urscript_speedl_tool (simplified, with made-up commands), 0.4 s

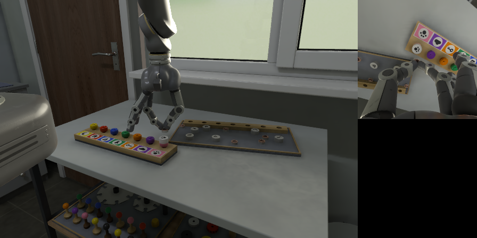R -53 262 678, 1 100 0, -100 1 8, 0, tips 0 -11 176, 30 95 176, 0 9 179, -30 96 176. Base. Camera 351, -1 35 94, 100 2 0

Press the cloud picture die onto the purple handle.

speedl(in_tool([0.030, 0.100, 0.018, 0.00, 0.00, 0.00]), a=5)
rq_move(255)
set_thumb([0.000, 0.000, 0.000])
set_index([0.000, 0.000, 0.000])
set_middle([0.000, 0.000, 0.000])
set_ring([0.000, 0.000, 0.000])
set_base([0.000, 0.000, 0.000])
